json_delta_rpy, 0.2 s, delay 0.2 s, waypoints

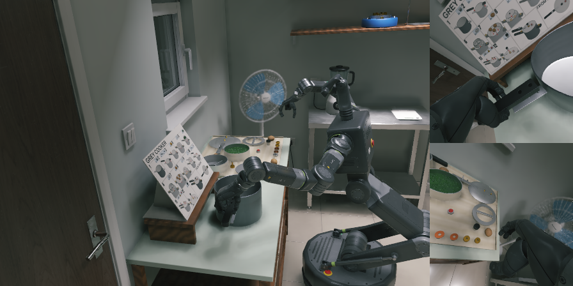R 459 -260 205, 0 0 -100, 99 -12 0, 63, tips 15 7 124, 24 86 125, 7 86 125, -10 41 65, -21 39 59. L 361 782 155, 1 0 -100, -96 -26 -1, 23, tips 15 -28 124, 24 -65 125, 6 -65 125, -10 -43 56, -22 -42 51. Base. Camera -188 1783 911, 47 -80 -38, -87 -48 -7

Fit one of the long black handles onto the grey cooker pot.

{"right": {"position": {"x": 0.3, "y": -0.5, "z": -0.3}, "rotation": {"roll": 0.1, "pitch": 0.0, "yaw": 0.0}, "grip": 0.67, "thumb": {"thumb_x": 0.1, "thumb_y": 0.2, "thumb_z": 0.0}, "index": {"index_x": 0.0, "index_y": 0.1, "index_z": 0.0}, "middle": {"middle_x": 0.0, "middle_y": 0.4, "middle_z": 0.0}, "ring": {"ring_x": 0.0, "ring_y": 0.0, "ring_z": -0.1}, "little": {"little_x": 0.2, "little_y": 0.0, "little_z": 0.0}}, "left": {"position": {"x": 1.2, "y": -5.8, "z": -7.5}, "rotation": {"roll": 0.0, "pitch": 0.3, "yaw": -0.3}, "grip": 0.08, "thumb": {"thumb_x": 0.9, "thumb_y": -19.8, "thumb_z": -5.9}, "index": {"index_x": -0.7, "index_y": 9.2, "index_z": -2.6}, "middle": {"middle_x": 0.4, "middle_y": 10.4, "middle_z": -4.1}, "ring": {"ring_x": 0.7, "ring_y": 0.6, "ring_z": -0.3}, "little": {"little_x": 0.5, "little_y": 0.4, "little_z": 0.9}}, "base": {"forward": 0.1, "left": -0.1, "turn_left": 0.0}}
